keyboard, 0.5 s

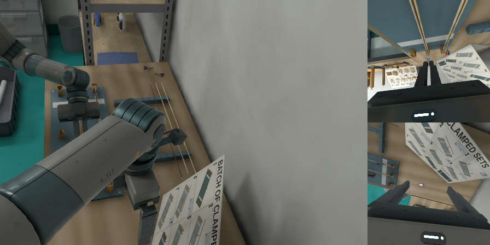R -25 615 356, 0 100 0, 41 0 -91, 128. L -212 812 659, 24 50 -83, 96 -1 27, 9. Base. Camera 917, 9 69 72, 99 -14 0

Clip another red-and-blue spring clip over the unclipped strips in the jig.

L> a1 f3 x2
